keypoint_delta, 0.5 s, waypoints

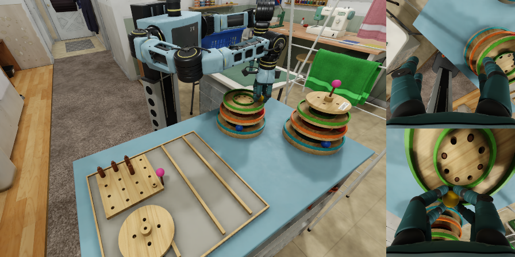R 272 400 684, 0 100 0, 11 0 99, 7, tips 19 -11 130, 19 12 130, -19 13 130, -19 -13 131. L 288 332 882, 0 100 0, -23 0 -97, 112, tips 19 66 131, 19 -66 131, -19 -66 131, -19 66 131. Base. Camera 555, -2 63 77, 100 3 0

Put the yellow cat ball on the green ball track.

R500501499498499496499499505t500498500i500502500m500502500r500498500 L500500500500500500500500500
